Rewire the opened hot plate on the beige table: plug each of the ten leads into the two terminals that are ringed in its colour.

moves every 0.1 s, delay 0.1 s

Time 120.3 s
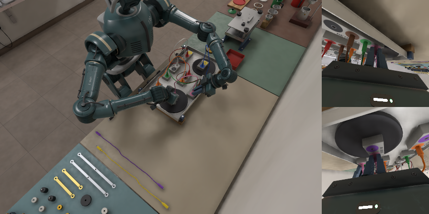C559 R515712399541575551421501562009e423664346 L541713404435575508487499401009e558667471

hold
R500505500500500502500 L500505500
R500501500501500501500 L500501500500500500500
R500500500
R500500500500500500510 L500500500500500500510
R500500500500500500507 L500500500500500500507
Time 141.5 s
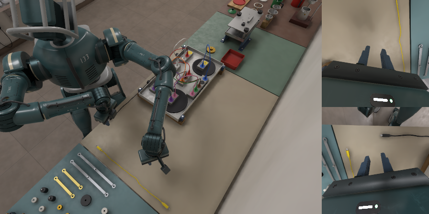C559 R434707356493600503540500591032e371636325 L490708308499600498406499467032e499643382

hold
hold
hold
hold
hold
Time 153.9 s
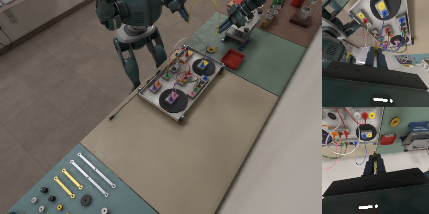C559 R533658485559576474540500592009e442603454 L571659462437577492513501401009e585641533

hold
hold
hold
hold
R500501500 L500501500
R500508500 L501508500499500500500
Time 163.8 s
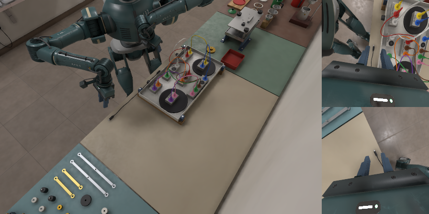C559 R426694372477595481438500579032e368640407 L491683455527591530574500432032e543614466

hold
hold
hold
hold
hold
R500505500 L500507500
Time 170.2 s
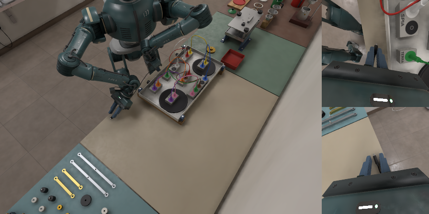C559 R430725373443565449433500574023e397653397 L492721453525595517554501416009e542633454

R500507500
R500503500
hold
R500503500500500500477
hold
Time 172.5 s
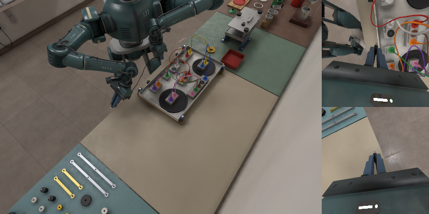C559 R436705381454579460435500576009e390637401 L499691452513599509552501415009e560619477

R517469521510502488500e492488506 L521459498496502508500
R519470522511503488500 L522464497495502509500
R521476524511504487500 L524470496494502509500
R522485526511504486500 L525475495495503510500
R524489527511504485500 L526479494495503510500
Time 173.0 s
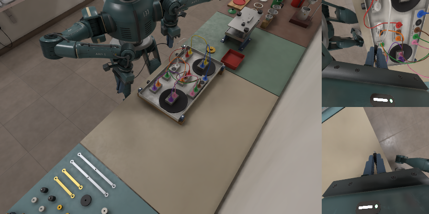C559 R447689393474594479439501579009e386633403 L511671451496600498548500413009e574625497

R525491527512504485500 L527483493495503510500
R526492528511505485500e499501500 L527489493495504510500e513518527
R527492528510506485500 L527495491495504510500
R529490530510506485500 L528497490495505511500
R530490530510506485500 L528498488495506511500
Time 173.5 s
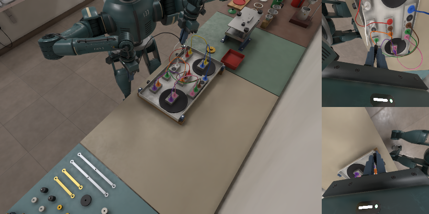C559 R462684409501600500447501585009e387634403 L526664447476596490542501409009e582636510

R532490530509507485500 L529499486495506510500
R533490531508509485500 L529499484496506509500
R535489532507510485500 L530499483497508509500
R537489532506511485500 L530499481497509509500
R538493532505511487500 L529500479497509508500e500503488
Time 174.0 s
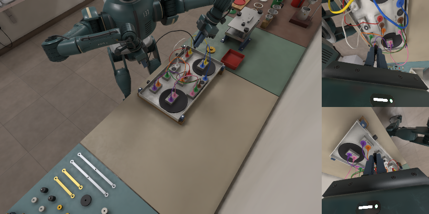C559 R480678426531594512462501592009e392635401 L543663439456589487529501404009e584643511

R538499531504512488500 L528502477498509507500e498499482
R537508530503513489500 L527506477499510507500
R536517528503513490500e531492503 L526513477499510506500
R533520525502513490500 L524523479499511505500
R528521522501514491500 L520533481499511505500
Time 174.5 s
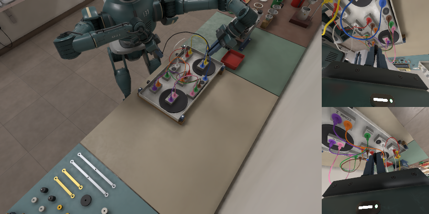C559 R501682443552585508485500599009e409630403 L559667426442581495510501401009e582645498

R518522514500514493500 L512542488499511504500
R509522506499514493500 L505547494500511504500e498518485
R505521501500513494500 L499548498500510503500e499517490
R505520500500510496500 L494545500500508502500e499515495
R511522499500506498500e519512501 L488538501500504501500
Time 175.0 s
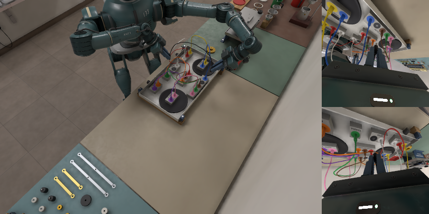C559 R509693448563578494510500599009e421632404 L563692422436576507490500401009e581654490

R516522498e520512501 L484529502
R514517498 L486519503499500500500
R509512498 L490512502
R505506499 L495505500500500500500
L499502500
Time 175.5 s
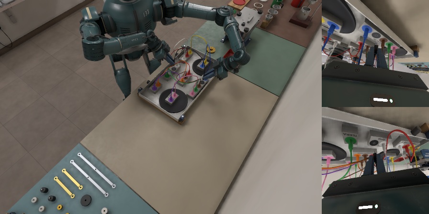C559 R515703447563577491514500599009e428637404 L556704423436576508487500401009e582658492

hold
hold
hold
hold
hold
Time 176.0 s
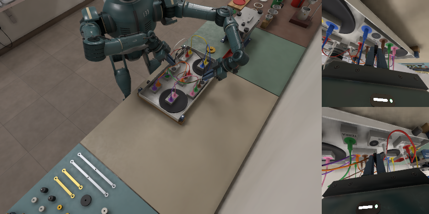C559 R515703447563577491514500599009e428637404 L556704423436576508487500401009e582658492

hold
hold
R500505501500500499500 L502502502
R500509502 L503506504
R500510502500500499500 L502509504
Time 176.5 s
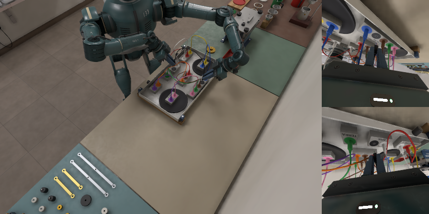C559 R515704447564576491514500599009e429639404 L557705423436576508487500401009e582658493

R500510501 L501509501
R500509501 L500509500
R500508500 L500509500
R500508500 L500508500
R500509500 L500509500
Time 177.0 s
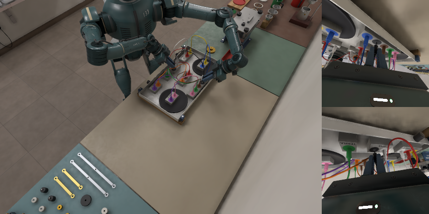C559 R515709448564576491514500599009e430643403 L557710424436576508487500401009e582660493

R500512500e503504500 L500512500
R500515500e504507500 L500516500
R500513500 L500515500500500499500
hold
hold
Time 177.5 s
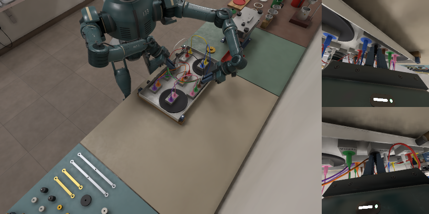C559 R515712448566574490514501599009e430645403 L557712424435576507487499401009e582661493

hold
R500505500501500501500 L500506500501500499500
R500501500501500500500 L500501500501500500500
R500500500 L500500500
R500500500500500500510 L500500501500500499510
R500500500500500500507 L500500501500500499507
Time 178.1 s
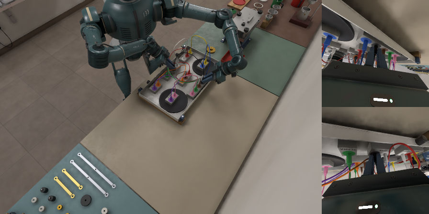C559 R515712448566574491514500599010e430646402 L557712424435575508487500401009e582662493

L500500500500500500500
hold
R500499500 L500499499
R496495500 L504495499
R491490501 L509490499
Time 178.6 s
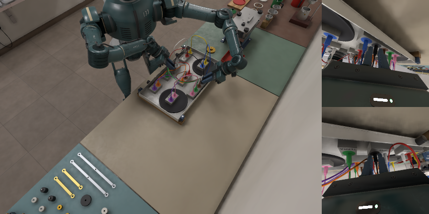C559 R515711448566574491514500599016e429645402 L558711424435576508487500401016e582661493

R484483502 L515482498
R479476502 L520475497
R480470502500500503500e481469504 L519469498500500497500
R485465501500500506500 L515465499499500494500
R491459500501500510500 L510459499499500491500
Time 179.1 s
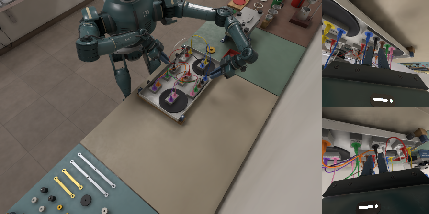C559 R505696449563577491514501599016e420632404 L567696423438578507487499401016e581656491

R496456500502501513516 L505457499499500489516e497474501
R499464501502500511500 L502465500499500490500
R499477501501500507500 L501477501499500493500
R500489500500500504500 L500490500
R500497500
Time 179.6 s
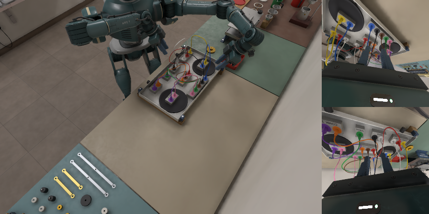C559 R504680449550586492514501599032e417620409 L568680423450587506487500401032e580647491

hold
hold
L500500500
hold
hold
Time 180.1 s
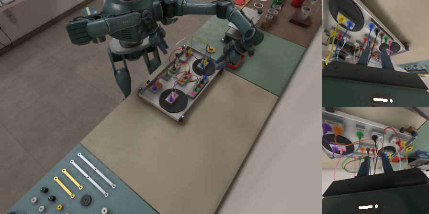C559 R504680449550586492514501599032e417620409 L568681423450586506487500401032e580647491

hold
hold
hold
hold
hold
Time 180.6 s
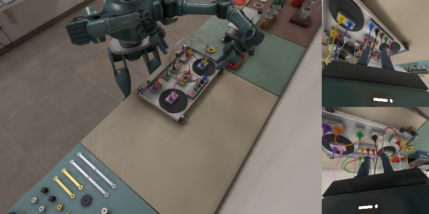C559 R504680449550586492514501599032e417620409 L568680423450586506487500401032e580647491

done
